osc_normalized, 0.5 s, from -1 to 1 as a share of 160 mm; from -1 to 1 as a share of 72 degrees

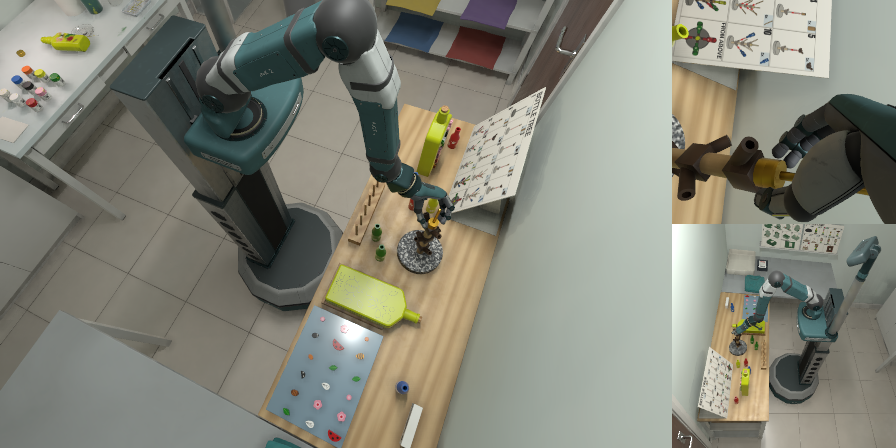R 583 32 257, 39 -43 -81, 72 69 -2, 33, tips 15 22 125, 21 71 125, 4 71 125. Base. Camera 550 -421 1163, -21 35 -91, 91 41 -6

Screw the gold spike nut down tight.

[-0.013, 0.003, -0.012, -0.096, -0.125, 0.090, 0.30, 0.000, 0.000, 0.000, 0.000, 0.000, 0.000, 0.000, 0.000, 0.000, 0.000, 0.000, 0.000]
